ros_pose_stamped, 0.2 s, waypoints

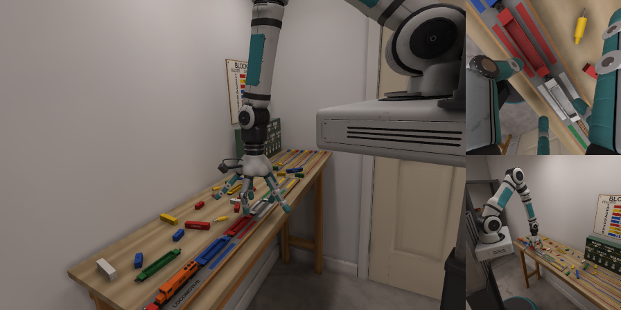R 385 194 59, -1 8 -100, 39 -92 -8, 96, tips 0 -56 147, 110 -36 132, 33 46 147, -33 45 147, -111 -36 131. Base. Camera -109 619 370, 78 -57 -24, -60 -79 -9
pose: {position: {x: 0.3848, y: 0.1938, z: 0.0589}, orientation: {x: -0.979, y: -0.200, z: -0.004, w: 0.041}}
gripper: {position: 0.0963}
thumb: {thumb_x: 0.0000, thumb_y: -0.0562, thumb_z: 0.1469}
index: {index_x: 0.1103, index_y: -0.0356, index_z: 0.1316}
middle: {middle_x: 0.0333, middle_y: 0.0456, middle_z: 0.1466}
ring: {ring_x: -0.0326, ring_y: 0.0453, ring_z: 0.1467}
little: {little_x: -0.1107, little_y: -0.0357, little_z: 0.1313}
base: {forward: 0.0000, left: 0.0000, turn_left: 0.000}

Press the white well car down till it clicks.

pose: {position: {x: 0.3765, y: 0.2087, z: 0.0585}, orientation: {x: -0.901, y: -0.432, z: -0.018, w: 0.038}}
gripper: {position: 0.0969}
thumb: {thumb_x: 0.0000, thumb_y: -0.0568, thumb_z: 0.1465}
index: {index_x: 0.1135, index_y: -0.0366, index_z: 0.1283}
middle: {middle_x: 0.0334, middle_y: 0.0455, middle_z: 0.1462}
ring: {ring_x: -0.0327, ring_y: 0.0460, ring_z: 0.1468}
little: {little_x: -0.1139, little_y: -0.0367, little_z: 0.1279}
base: {forward: 0.0000, left: -0.0001, turn_left: 0.000}
